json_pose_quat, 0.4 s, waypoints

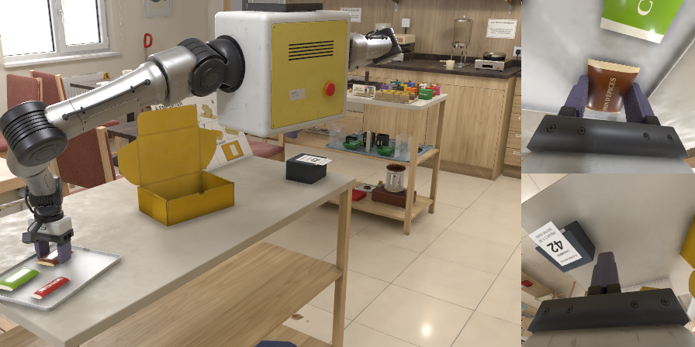R 292 -341 201, 0 1 -100, 3 100 1, 0. L 330 496 19, 0 0 -100, 88 48 0, 54. Base. Camera -955 973 665, 69 -65 -32, -68 -73 0
{"right": {"position": [0.292, -0.341, 0.201], "rotation": [0.000, 0.014, 1.000, 0.004], "gripper": 0.000}, "left": {"position": [0.330, 0.496, 0.019], "rotation": [0.000, -0.509, -0.861, -0.002], "gripper": 0.054}, "base": [0.000, 0.000, 0.000]}

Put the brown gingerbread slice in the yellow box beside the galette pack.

{"left": {"position": [0.333, 0.477, 0.083], "rotation": [0.000, -0.538, -0.843, -0.002], "gripper": 0.051}}
